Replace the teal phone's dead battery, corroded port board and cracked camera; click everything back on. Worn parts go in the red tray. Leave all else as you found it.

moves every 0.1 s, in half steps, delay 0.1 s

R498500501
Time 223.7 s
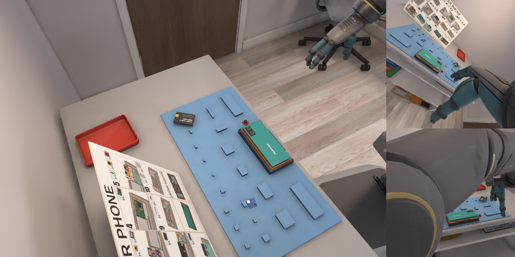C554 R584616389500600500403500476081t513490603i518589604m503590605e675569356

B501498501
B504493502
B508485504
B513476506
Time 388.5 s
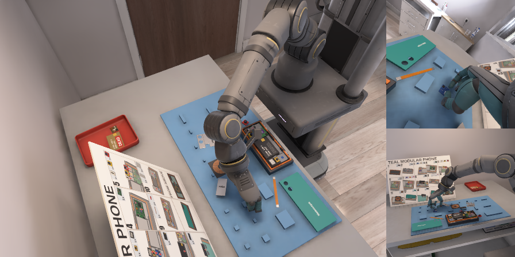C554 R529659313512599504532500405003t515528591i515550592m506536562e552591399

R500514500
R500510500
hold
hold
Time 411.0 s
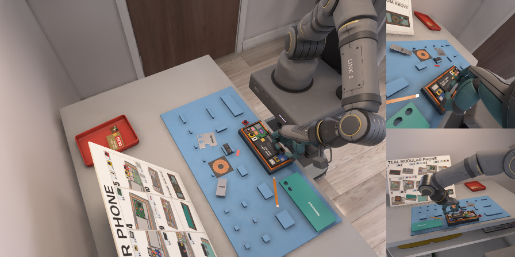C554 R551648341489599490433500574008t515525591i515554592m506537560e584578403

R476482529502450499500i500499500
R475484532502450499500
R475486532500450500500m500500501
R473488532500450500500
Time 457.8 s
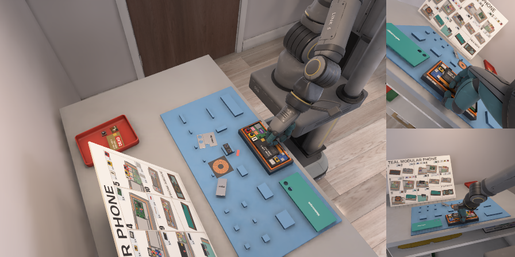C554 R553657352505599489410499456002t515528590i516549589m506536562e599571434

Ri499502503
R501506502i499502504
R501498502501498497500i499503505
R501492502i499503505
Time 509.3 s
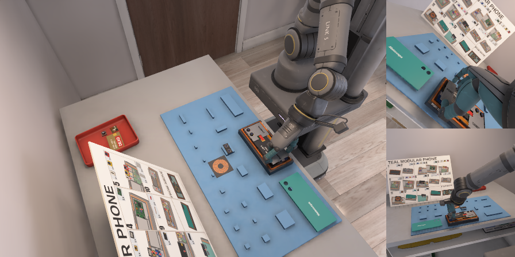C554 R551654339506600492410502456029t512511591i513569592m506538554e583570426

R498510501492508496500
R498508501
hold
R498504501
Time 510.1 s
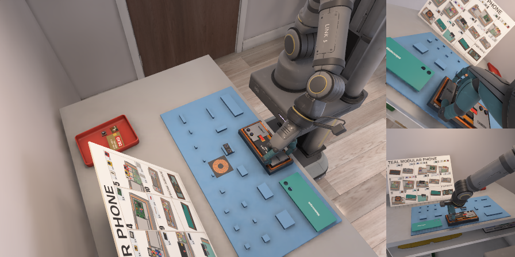C554 R551655339507599488409502459029t512511591i513569592m506538554e584570425

Rt500501500i500498500
R498498501t500499500i500500501
R498492501t499498500i500502502
R493484498i500502502
R485478494501498502500t500497501m500499502
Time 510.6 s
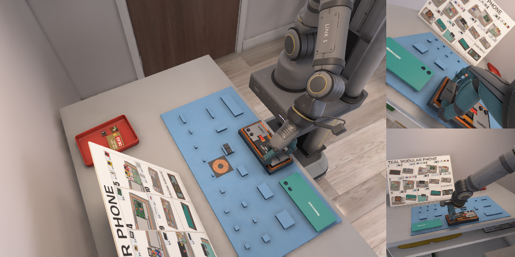C554 R551655339507599488409502459031t512510591i513570594m506538554e583570426

R473480488i500499499m500499505
R463490485501496502500t501499501
R465502484501496502500t501500500i500500499m500500505
R473514490501496502500m500500504
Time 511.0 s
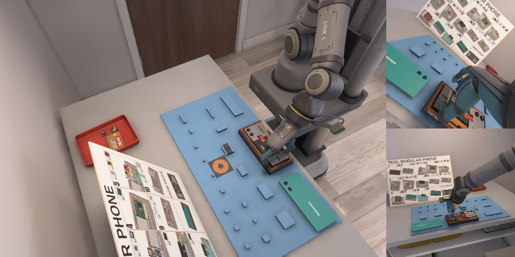C554 R547652337506599489410501457033t512508592i513570593m506537558e583570424

R485516494
R491518499
R496514501
R498514501
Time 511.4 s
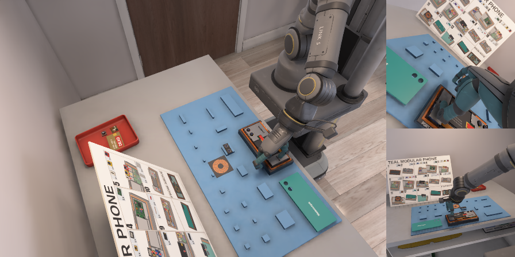C554 R545655336506599489410500456033t513508592i513571593m506536562e584571421

R498514501
R498514501
R498514501
hold
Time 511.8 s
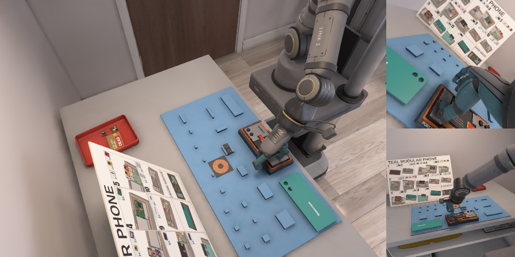C554 R545655336506599489410501456032t513508591i513571593m506537562e584571421

R498508501t499499501
R498502501
R498494501
R498488501
R498486501t499499501
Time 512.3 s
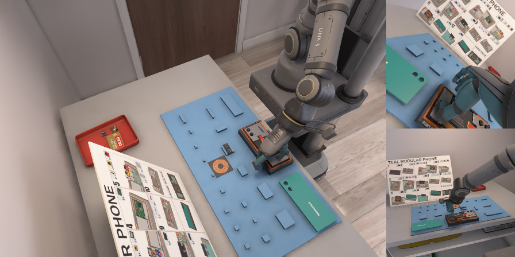C554 R545655336506599490410501456033t513508592i513571593m506537562e584571421

hold
hold
hold
R498500501
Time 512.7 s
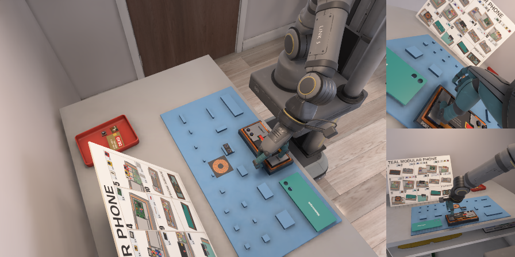C554 R545654336505599489410500456033t512508592i513571593m506537562e583571422

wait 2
R484478501
R467460503
R434454506
R406466509
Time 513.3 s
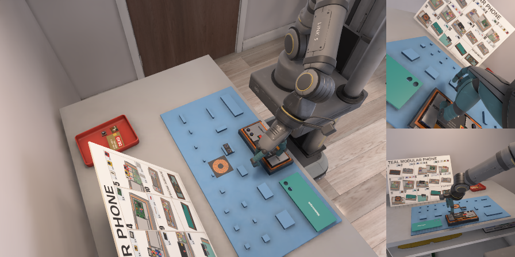C554 R541649336506599489410500456033t512508592i513571593m506537562e583570423

R383484510
R377498511
R387512509
R403524508500500500500e482516449
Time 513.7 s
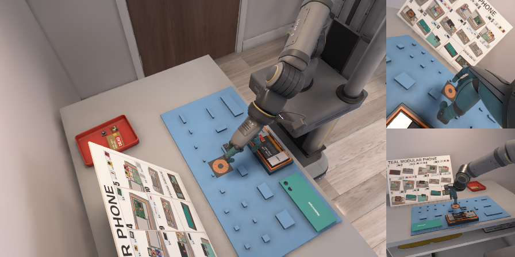C554 R522648337506599490410501456033t512508592i513571593m506537562e580572418

R434536506e486514454
R461542505e491512463
R484532503
R494520502
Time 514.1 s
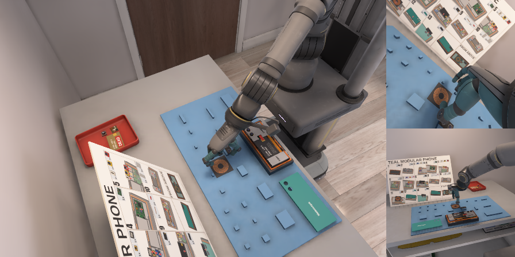C554 R514654338506599490410501456033t512508592i513571593m506537562e578574411

hold
hold
hold
hold
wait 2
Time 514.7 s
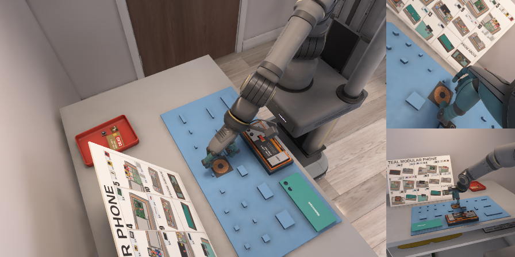C554 R513655338506599490410501456033t512508592i513571593m506537562e578574411

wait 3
R498510501
R498522501
R496532501
R496532501499502498500
R498526501
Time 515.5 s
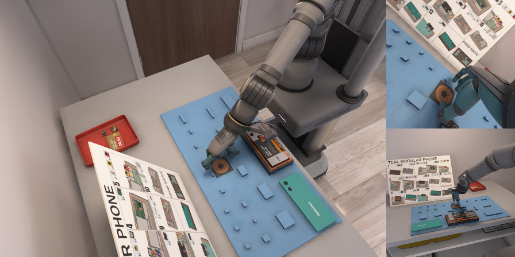C554 R513658338506599490410501456033t512508592i513571593m506537562e578575409

R498520501
R500514500
R498508501
hold
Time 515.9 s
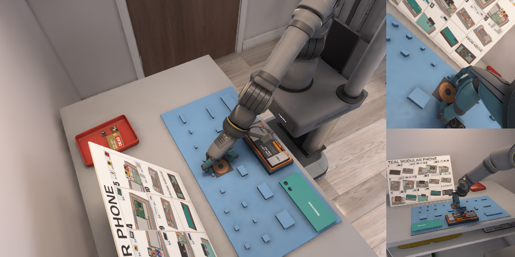C554 R513662338507599489410501457033t512508592i513571593m506537562e578576407

R499504503t501500500
hold
Ri499500500
Rt500501500
hold
Rt500505499i500495499
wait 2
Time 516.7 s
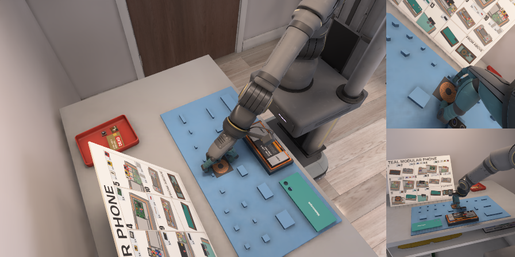C554 R513662338506599489410501457030t513510591i513569592m506537562e578576407

Rt500499500i500499499
Rt500502500i500496499m500500499
Rt500503500i501495499m500500497
hold
Rm500500497
Rm500500497
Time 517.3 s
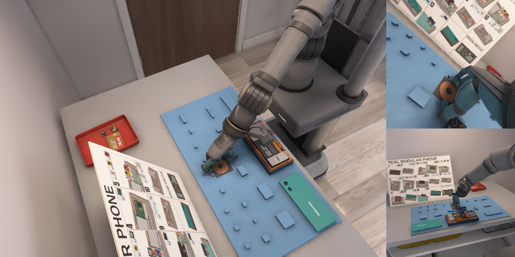C554 R513662338507599489410501457030t513510591i513568592m506537559e577576407

hold
Rm500500497
hold
hold
R500498500
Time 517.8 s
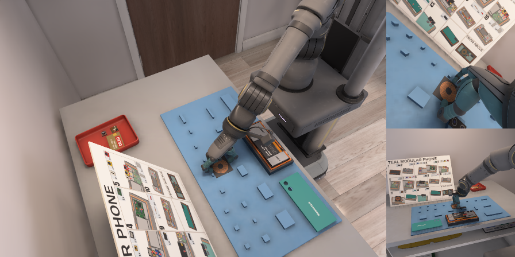C554 R513662338507599489410501457030t513510591i513568592m506537555e577576407

R500496500
R500488500
R498482501
R498474501
R498470501
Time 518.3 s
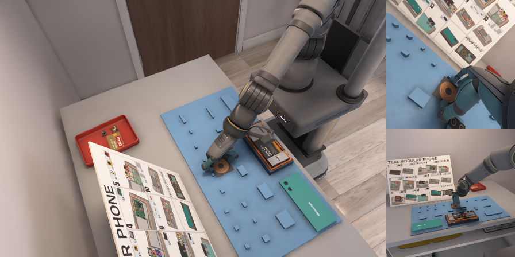C554 R513660338507599489410501457030t513510592i513568592m506537555e578575408

R498468501
R498468501
R499476503
hold
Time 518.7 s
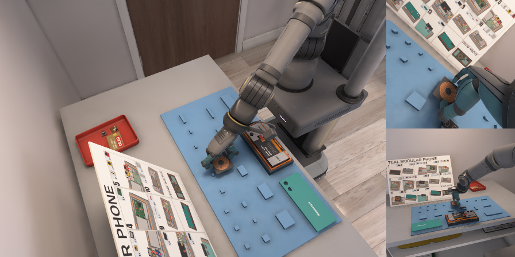C554 R513655338506599489410501457030t513510592i513568592m506537555e578574411

hold
hold
hold
R505476502
R516456505
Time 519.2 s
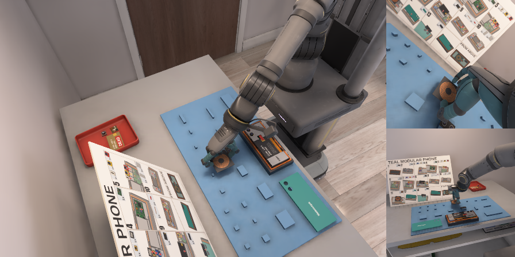C554 R513654338507599489410501457030t513510592i513568592m506537555e578574411

R545448514501500497500
R575456523502500495500
R600472531504500492500
R611486534503500490500
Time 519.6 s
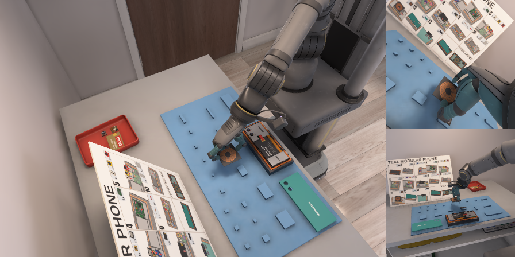C554 R523646341508599490410503457030t513510592i513568592m506537555e581571421

R611498534
R604508532502500493500
R590518528502500493500
R571528522
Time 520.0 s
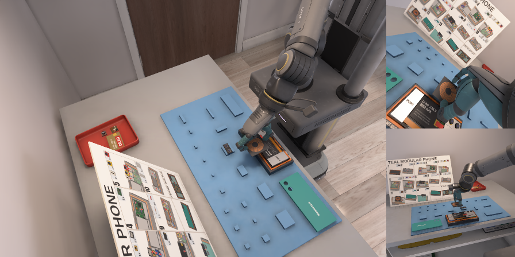C554 R539646346512599491410507457030t513510592i513568592m506537555e581570433

R545536514502500495500
R523538507
R508530504
hold
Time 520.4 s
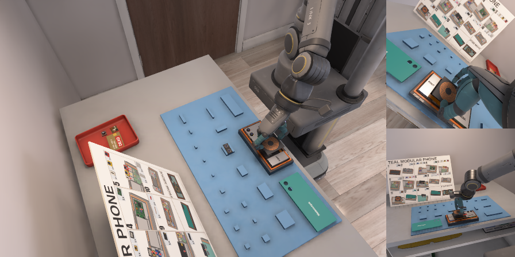C554 R547652348514599492410509457030t513510592i513568592m506537555e582570434

hold
hold
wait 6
R498504501499500498500
R498506501
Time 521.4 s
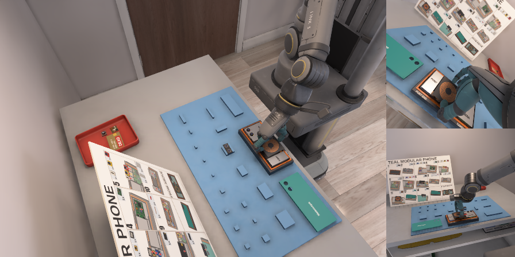C554 R547653348514599492410509457030t513510592i513568592m506537555e582570433

R498508501
R498508501
R496506499
hold
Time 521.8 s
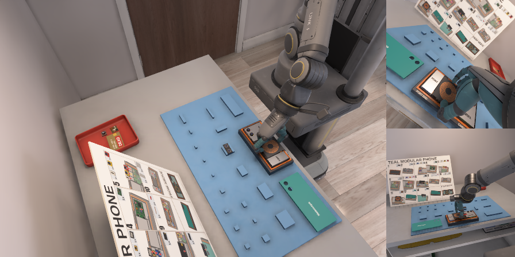C554 R547655348515599492410510457030t513510592i513568592m506537555e582570432

R493500498498500501500
hold
R496500499498500505500
R496500499496502508500
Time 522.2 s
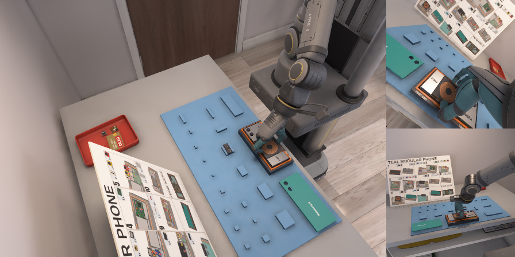C554 R546655348515599491410509457030t512509592i513567592m506537555e582570432

R498500501495500510500
R500500500494500508500
hold
R501500502
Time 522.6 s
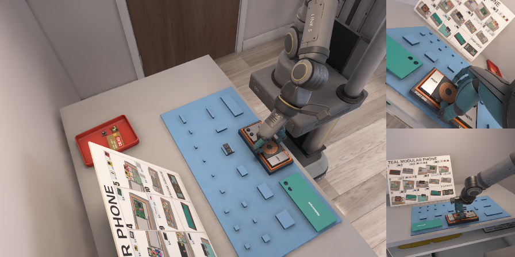C554 R546655348510599488410504457030t512509592i513567592m506537555e582570433

hold
hold
R498500501
hold
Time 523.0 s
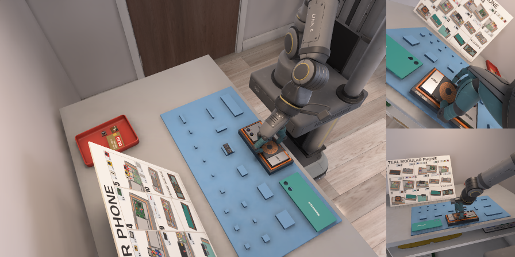C554 R546655348509599488410503457030t513509592i513567592m506537555e582570433

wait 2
Rt501503499i500497499m500501499
R498498501t500501500i500499500m500501500
R498494501t500499501i500501500m500499500
R498490501t501498501i500502500m500499501
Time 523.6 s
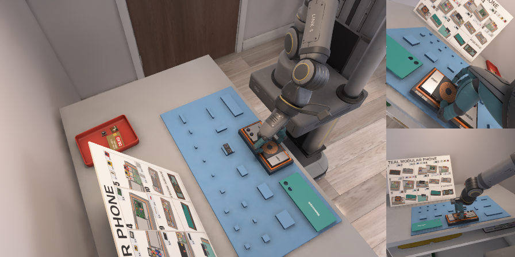C554 R546655348509599488410503457030t513509592i513567592m506537554e582570433

R493484498501500502500t501498502
R485480494501500504500t500499500i500503501m500500503
R475484488t499501499m500500505
R467492484501498504500m500500505
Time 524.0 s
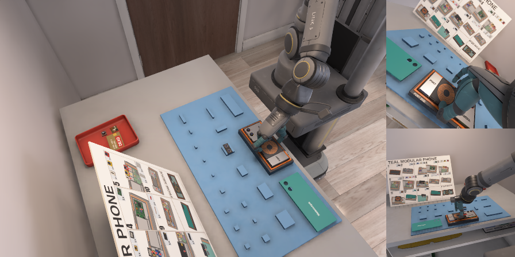C554 R545653347508599489410502457033t513507593i513570592m506536557e582570433

R470506485501498504500m499500504
R477514489i499500500
R487518494
R493516498499500503500m500500501
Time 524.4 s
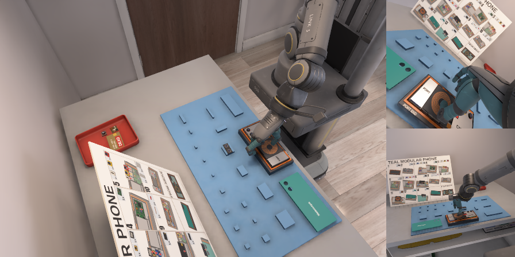C554 R541654345506599489410501456032t512509592i513571592m505536561e582570429

R497514499
R498514501
R498514501t500499500
R498514501
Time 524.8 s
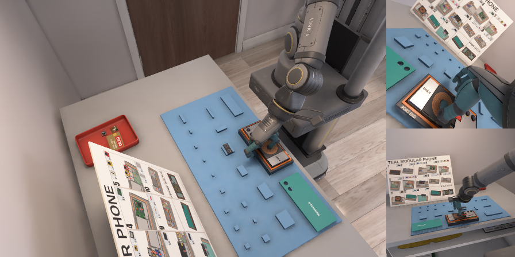C554 R541655345505599489410500456032t512509591i512571592m505536562e582570428

R498514501
hold
R498508501
R498504501t500498501
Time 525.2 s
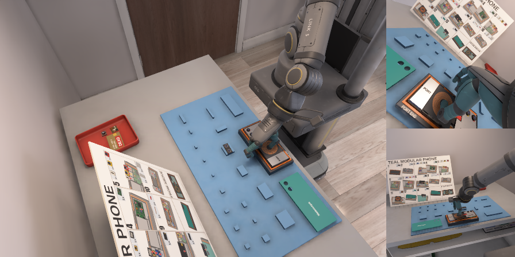C554 R541655345506599489410501456032t513509591i512571592m505536562e582570428

R498496501
R498490501t500498502
R498490501t500498502
hold
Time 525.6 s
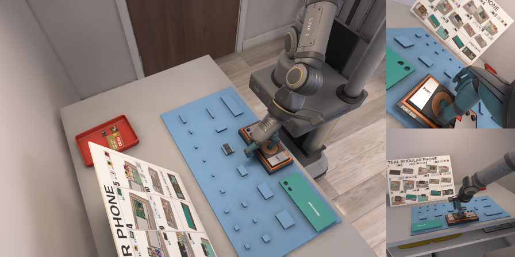C554 R541655345506599489410500456033t513508593i512571592m505536562e582570429

Rt500500499
Rt500501499
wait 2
R501490502
R503482503
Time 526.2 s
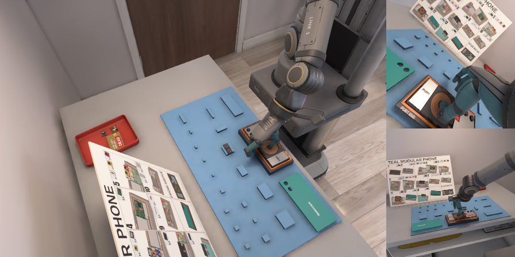C554 R541654345505599489410500456033t513508592i512571592m505536562e582570429

R511474509
R522474514501500497500
R529478517
R529484517
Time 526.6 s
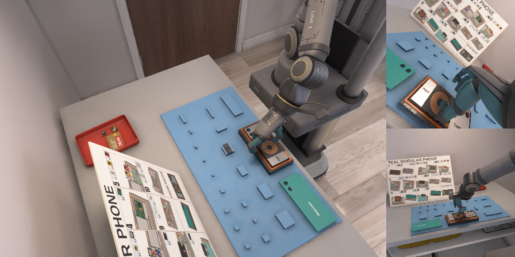C554 R544650346506599489410501456033t513508592i512571592m505536562e582570434

R521490512
hold
hold
hold
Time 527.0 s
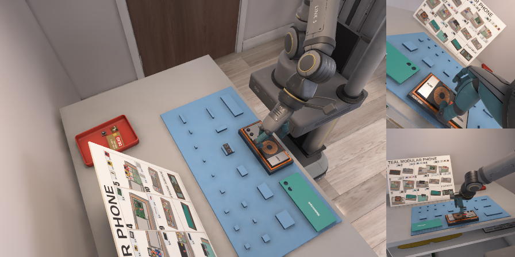C554 R546648348506599489410501456033t513508592i512571592m505536562e582570436

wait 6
R490500497
R480502492
R470512487
R467522484498500501500
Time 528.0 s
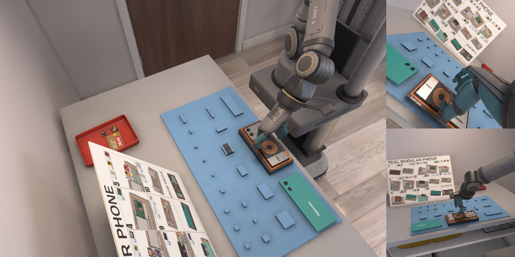C554 R544649347506599490410501456033t513508592i512571592m505536562e582570434

R472530486
R480532492
R488526496
R496520499
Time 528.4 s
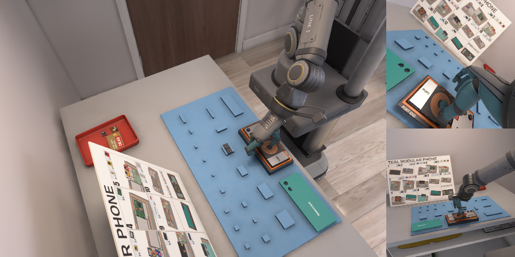C554 R540654345506599489410501456033t513508592i512571592m505536562e582570429

R498516501
R498514501
R498516501
R498516501501500502500
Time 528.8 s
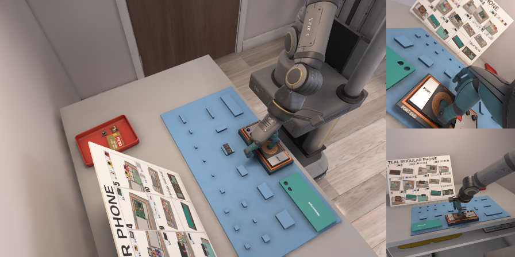C554 R541655345506599489410501456032t513509591i512571592m505536562e582570428

R498516501
Rt500499501
R498508501t500498501
R497502499
R497494499
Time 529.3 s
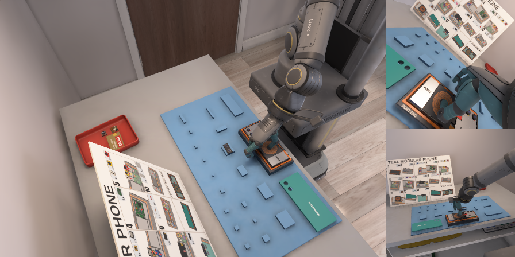C554 R541655345506599489410501456031t513509591i512571592m505536562e582570428

R498488501
R498488501t500498501
hold
Rt500501500
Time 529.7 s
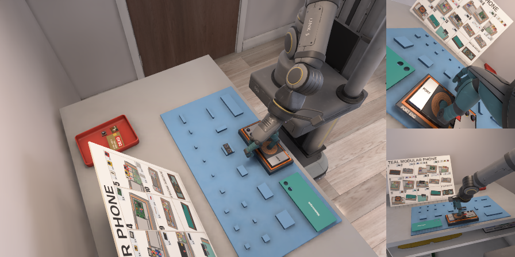C554 R541654345505599489410500456033t513507592i512571592m505536562e582570429

R498498501
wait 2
R506480492t500495506i500506507
R516462478t500494507i500507508
R534454452t500495505
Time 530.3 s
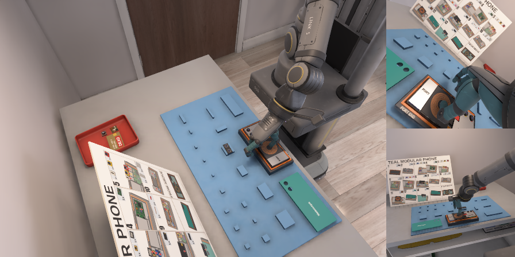C554 R541653344505599489410500456037t513506596i512575597m505536562e582570429

R550462430t500497502
R564474410
R572484401
R572494401e526518421
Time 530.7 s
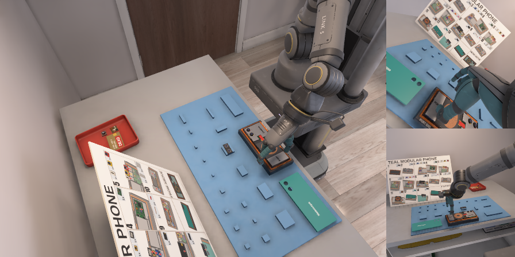C554 R549646333505599489410500456043t513502599i512578600m505536562e584571421

R569502406
R561510418
R550518430
R534530452497498499500
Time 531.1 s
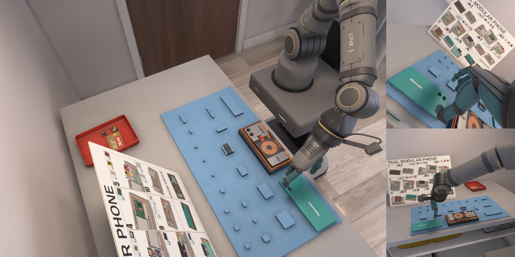C554 R561647318505599490410500456043t513501599i512578600m505536562e589575409

R518538473
R507530489
hold
R500506500500500500500
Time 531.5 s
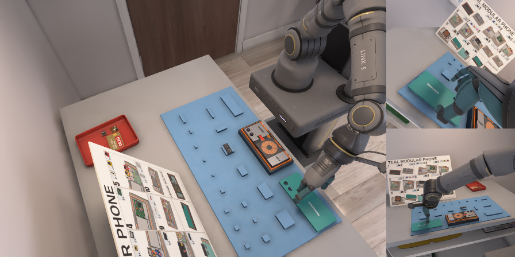C554 R564652313506599489410500456043t513501599i512578600m505536562e590577405

hold
hold
hold
hold
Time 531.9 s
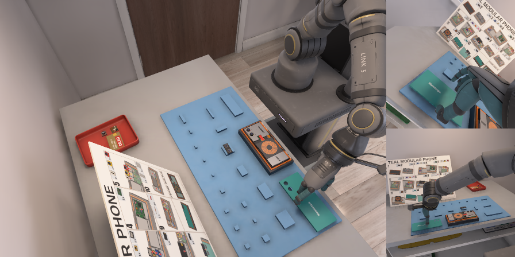C554 R565653313505599489410500456043t513501599i512578600m505536562e590577404

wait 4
R496510501
R496522501500498500500
R496530501
R496530501
R496526501
